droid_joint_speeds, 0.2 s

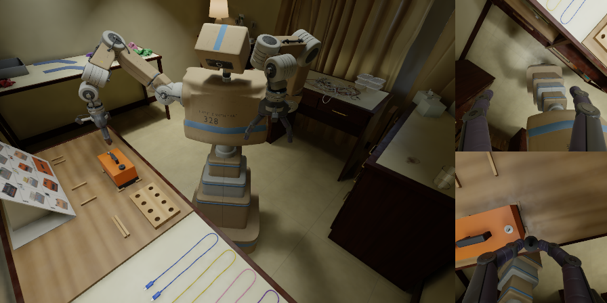R joints 16 133 -18 120 -64 35 -96, 232 -519 940, 0 0 -100, -84 -54 0, 19, tips 0 -18 146, 0 17 146. L joints 160 2 -132 77 -84 71 -129, 371 173 1113, 0 0 -100, 0 -100 0, 126, tips 0 75 146, 0 -74 147. Torso joints 381. Base. Camera 995 81 1556, -77 -6 -64, -9 100 2

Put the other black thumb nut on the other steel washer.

[-0.21, 0.08, 0.18, -0.12, 0.07, 0.11, -1.36, 0.96, 0.000, 0.000, 0.000, 0.000, 0.000, 0.000, -0.03, 0.04, 0.06, 0.04, 0.00, -0.06, 0.05, 0.00, 0.000, 0.000, 0.000, 0.000, 0.000, 0.000, 0.008, 0.000, 0.000, 0.00]
